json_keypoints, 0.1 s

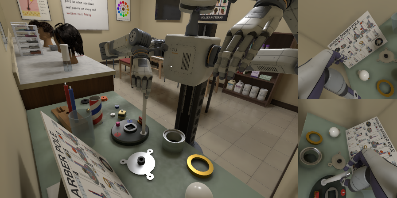R 512 75 220, 0 0 -100, 64 77 0, 10, tips 14 28 125, 18 61 126, 7 45 70, -10 42 61, -22 40 56. L 520 360 383, 0 0 -100, -98 20 0, 96, tips 15 12 123, 21 -106 124, 4 -106 125, -13 -107 122, -28 -104 102. Base. Camera 932 446 470, -69 -58 -44, -66 75 5
{"right": {"points": [512.1, 74.7, 340.3, 502.4, 63.2, 220.3, 521.5, 86.3, 220.3], "thumb": [14.4, 28.1, 124.6], "index": [18.2, 60.9, 125.6], "middle": [6.6, 45.2, 69.9], "ring": [-9.8, 42.3, 61.4], "little": [-21.8, 40.3, 56.5]}, "left": {"points": [520.1, 359.9, 502.9, 463.6, 371.5, 382.8, 577.2, 348.1, 383.0], "thumb": [15.0, 12.0, 123.1], "index": [21.1, -105.6, 124.2], "middle": [4.0, -106.2, 125.3], "ring": [-12.6, -106.9, 121.5], "little": [-28.2, -104.4, 102.2]}, "base": [0.0, 0.0, 0.000]}

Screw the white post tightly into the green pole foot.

{"right": {"points": [512.1, 74.8, 340.4, 504.8, 66.0, 220.4, 519.3, 83.4, 220.4], "thumb": [3.6, 34.2, 124.6], "index": [27.9, 55.7, 125.6], "middle": [6.6, 45.1, 69.9], "ring": [-9.9, 42.3, 60.6], "little": [-21.6, 40.3, 56.7]}}
